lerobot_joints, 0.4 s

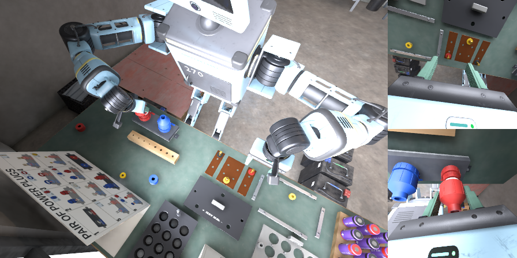R joints 122 36 -102 109 118 -100 53, 362 -177 112, -49 -17 -85, 33 -94 0, 55. L joints 124 78 -85 126 -80 100 -131, 377 360 174, -1 -1 -100, 1 -100 1, 68. Torso joints 422. Base. Camera 686 270 754, -47 -25 -85, -51 86 3
{"right_j1.pos": 122.5, "right_j2.pos": 35.6, "right_j3.pos": -101.8, "right_j4.pos": 109.1, "right_j5.pos": 118.4, "right_j6.pos": -99.9, "right_j7.pos": 53.4, "right_grip.pos": 50, "left_j1.pos": 123.8, "left_j2.pos": 77.6, "left_j3.pos": -84.7, "left_j4.pos": 125.6, "left_j5.pos": -79.5, "left_j6.pos": 99.9, "left_j7.pos": -130.6, "left_grip.pos": 62, "t1.pos": 421.7, "forward.pos": 0.0, "left.pos": 0.0, "turn_left.pos": 0.0}

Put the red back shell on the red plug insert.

{"right_j1.pos": 122.3, "right_j2.pos": 36.9, "right_j3.pos": -101.9, "right_j4.pos": 111.5, "right_j5.pos": 118.3, "right_j6.pos": -99.4, "right_j7.pos": 54.5, "right_grip.pos": 41, "left_j1.pos": 123.8, "left_j2.pos": 77.6, "left_j3.pos": -84.7, "left_j4.pos": 125.7, "left_j5.pos": -79.5, "left_j6.pos": 99.9, "left_j7.pos": -130.6, "left_grip.pos": 62, "t1.pos": 421.7, "forward.pos": -0.2, "left.pos": 0.0, "turn_left.pos": 0.0}
